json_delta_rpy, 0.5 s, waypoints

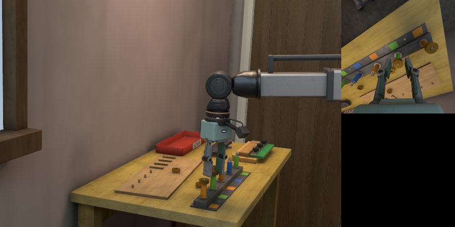R 778 170 851, 0 0 -100, 45 89 0, 34. Camera 415 1450 1220, 35 -92 -17, -93 -37 4

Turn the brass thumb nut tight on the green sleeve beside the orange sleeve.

{"arm": {"position": {"x": -0.1, "y": -0.1, "z": 0.2}, "rotation": {"roll": 0.0, "pitch": 0.0, "yaw": 75.3}}}
